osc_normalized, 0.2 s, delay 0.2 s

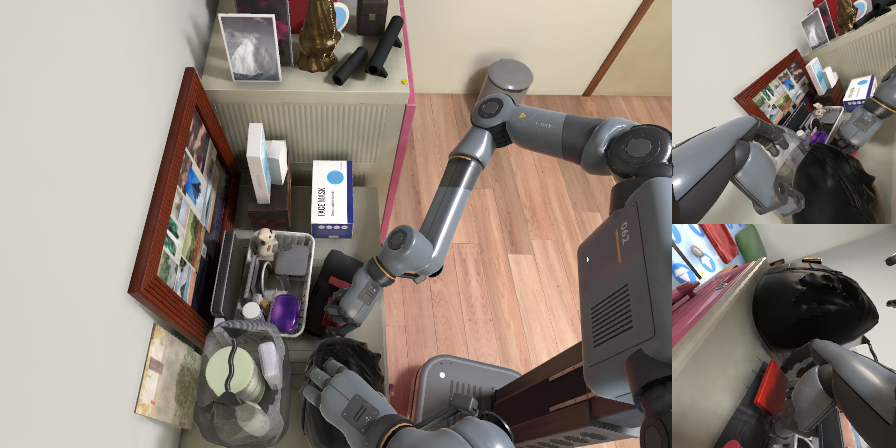R 558 42 1148, 64 0 -77, 9 99 8, 39, tips 15 9 124, 27 83 125, 6 45 63, -13 42 57. L 494 235 1360, 11 -18 -98, -89 41 -18, 62, tips 17 -8 124, 27 -86 125, 6 -87 125, -16 -86 121. Camera 494 361 2058, 10 -50 -86, -97 -22 2

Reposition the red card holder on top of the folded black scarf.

[0.055, -0.020, 0.010, 0.005, 0.081, -0.069, 0.51, 0.000, 0.000, 0.000, 0.000, 0.000, 0.000, 0.000, 0.000, 0.000, 0.000, 0.000, 0.000, 0.000, 0.000, 0.000, 0.000, 0.000, 0.000, -0.30, 0.000, 0.000, 0.000, 0.000, 0.000, 0.000, 0.000, 0.000, 0.000, 0.000, 0.000, 0.000]
